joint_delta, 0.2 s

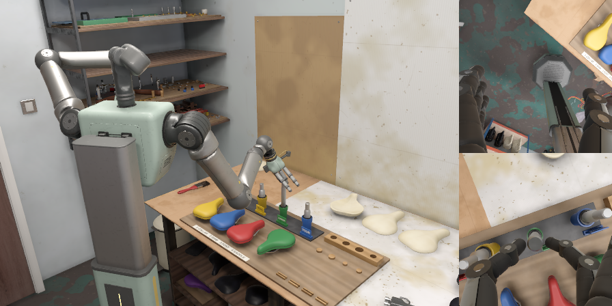R joints 14 21 0 96 28 -96 108, 579 -466 221, 25 -32 -91, -74 -67 3, 25, tips 0 -22 145, 23 100 131, 0 21 146, -23 102 130. L joints 149 44 -128 116 -79 38 -118, 451 263 537, 0 0 -100, 0 -100 0, 126, tips 0 76 145, 23 -74 147, 0 -74 147, -23 -74 147. Torso joints 871. Base. Camera -1139 -769 1059, 88 29 -36, 29 -95 -5

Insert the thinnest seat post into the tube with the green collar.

R511514494518501469502501t500500500i500501499m500500500r500500500 B500500500
